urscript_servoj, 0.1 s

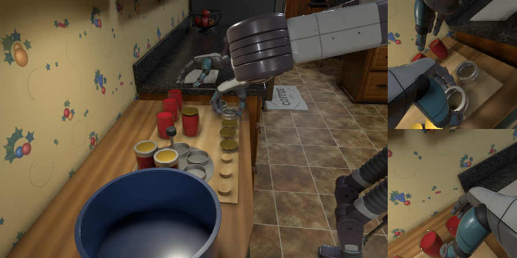R joints 86 34 -82 108 13 -56 135, 783 83 148, 35 73 -58, 90 -43 0, 78, tips 21 9 153, 30 107 154, 6 107 154. L joints 108 45 -112 127 34 -75 99, 601 93 44, 0 0 -100, -100 -4 0, 61, tips 22 -17 153, 34 -99 154, 9 -97 154. Torso joints 496. Base. Camera 312 1083 551, 36 -79 -50, -92 -40 -4
servoj([1.4926, 0.5986, -1.4274, 1.8914, 0.2218, -0.9840, 2.3633]) # right
rq_move(89) # right
set_thumb([0.021, 0.009, 0.153]) # right
set_index([0.030, 0.107, 0.154]) # right
set_middle([0.006, 0.107, 0.154]) # right
servoj([1.8771, 0.7767, -1.9513, 2.2146, 0.6004, -1.3073, 1.7337]) # left
rq_move(125) # left
set_thumb([0.022, -0.017, 0.153]) # left
set_index([0.034, -0.099, 0.154]) # left
set_middle([0.009, -0.097, 0.154]) # left
set_torso([0.496])
set_base([0.000, 0.000, 0.0000])

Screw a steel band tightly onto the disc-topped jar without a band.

servoj([1.8881, 0.7827, -1.9433, 2.2222, 0.6156, -1.3121, 1.7256]) # left
rq_move(159) # left
set_thumb([0.023, -0.037, 0.150]) # left
set_index([0.033, -0.090, 0.154]) # left
set_middle([0.009, -0.087, 0.152]) # left
